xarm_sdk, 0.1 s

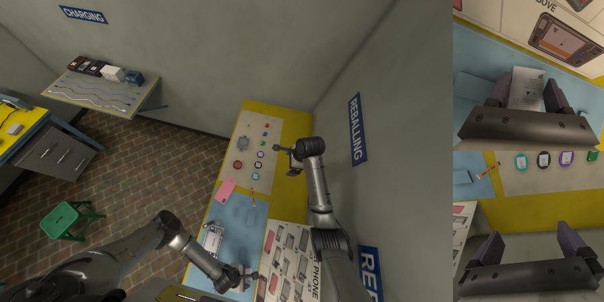R 537 -223 1140, 1 1 -100, 100 3 1, 94. L 27 -123 887, -2 -58 -81, -98 -14 12, 58. Base. Camera 221 14 1799, 43 10 -90, 22 -98 0
right.set_servo_cartesian([537.3, -223.5, 1140.0, 179.4, -0.7, 91.7])
right.set_gripper_position(850)
left.set_servo_cartesian([27.2, -122.5, 886.8, 171.7, -34.6, -77.2])
left.set_gripper_position(529)
base.move(0.0, 0.0, 0.0)

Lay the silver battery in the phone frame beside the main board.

right.set_servo_cartesian([537.3, -223.5, 1139.9, 179.4, -0.7, 91.7])
left.set_servo_cartesian([27.5, -121.5, 891.3, 171.7, -34.6, -77.2])
left.set_gripper_position(507)
base.move(-0.1, 0.0, 0.0)
